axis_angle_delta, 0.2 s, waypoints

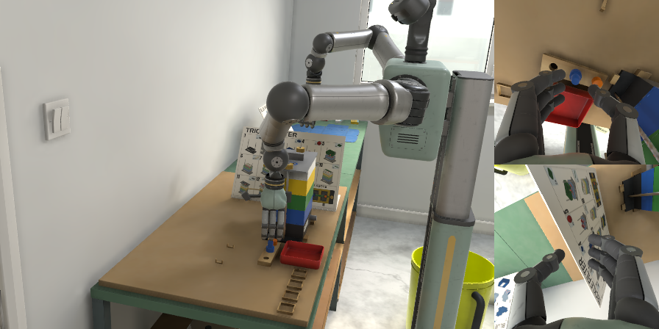R 405 -335 330, 0 0 -100, 27 96 0, 37, tips 0 -28 145, 23 26 146, 0 26 146, -23 25 146. L 411 225 97, 0 0 -100, 26 -96 0, 36, tips 0 28 145, 23 -26 146, 0 -26 147, -23 -26 146. Base. Camera 105 1603 739, 26 -92 -29, -96 -29 4

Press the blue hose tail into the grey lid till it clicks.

right position: 0.0 0.0 0.0; gripper: 3.6; thumb: 0.0 0.0 0.0; index: 0.0 0.0 0.0; middle: 0.0 0.1 0.0; ring: 0.0 0.0 -0.1
left position: 0.0 0.0 0.0; gripper: 3.6; thumb: 0.0 0.0 0.0; index: 0.0 0.0 0.0; middle: 0.0 0.0 0.0; ring: 0.0 0.0 0.0
base: 0.0 0.0 0.0
